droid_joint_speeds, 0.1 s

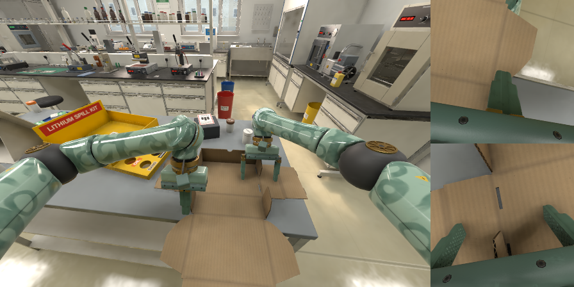R joints 95 9 -98 47 155 -130 -97, 539 -119 868, -48 -2 -88, -4 100 0, 110. L joints 86 32 -78 111 149 -128 -52, 367 109 917, -40 -1 -92, -2 100 0, 0. Torso joints 259. Base. Head 6 39. Camera 181 9 1305, 77 8 -63, 11 -99 0

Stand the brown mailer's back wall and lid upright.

[0.00, -0.01, 0.00, -0.02, 0.00, -0.01, -0.01, 0.00, 0.03, -0.03, -0.01, -0.20, 0.03, -0.07, -0.12, 1.00, 0.000, 0.000, 0.000, 0.00, 0.00, 0.00]
